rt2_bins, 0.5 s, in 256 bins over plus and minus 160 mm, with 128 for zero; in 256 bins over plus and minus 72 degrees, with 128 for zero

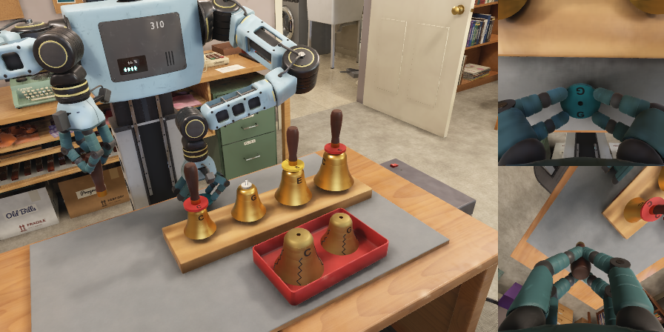R 355 -198 249, 0 0 -100, 73 69 0, 0, tips 20 -3 129, 19 6 130, -19 4 130, -19 -5 130. L 302 31 34, 1 0 -100, 0 -100 0, 29, tips 19 22 109, 19 -23 110, -19 -23 110, -19 22 109. Base. Camera 1104 -212 599, -79 37 -49, 46 88 -6

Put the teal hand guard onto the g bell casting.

0 128 128 128 128 128 128 254 128 128 128 128 128 128 128 128 128 128 128 128 179 155 201 128 128 128 222 128 128 128 128 129 126 128 129 126 128 127 127 128 128 128
